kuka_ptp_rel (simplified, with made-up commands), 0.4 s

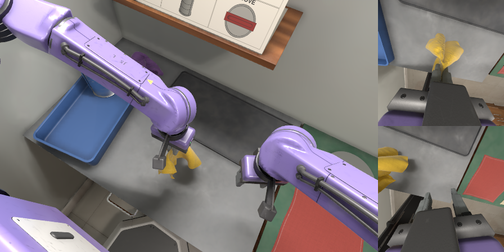R joints 134 36 40 120 -48 -67 50, 423 -158 246, 0 1 -100, 50 -86 0, 50. L joints 113 28 61 117 -57 -78 109, 395 57 221, 0 0 -100, 10 -100 0, 6. Torso joints 835. Base. Camera 219 -79 798, 40 22 -89, 55 -84 4

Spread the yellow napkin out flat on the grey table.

R: PTP_REL {A1 0.07, A2 0.05, A3 -0.02, A4 0.10, A5 -0.04, A6 0.02, A7 0.05}
L: PTP_REL {A1 -3.08, A2 -2.29, A3 -1.47, A4 -5.14, A5 -2.37, A6 1.84, A7 -2.76}
L: GRIP(3.6)
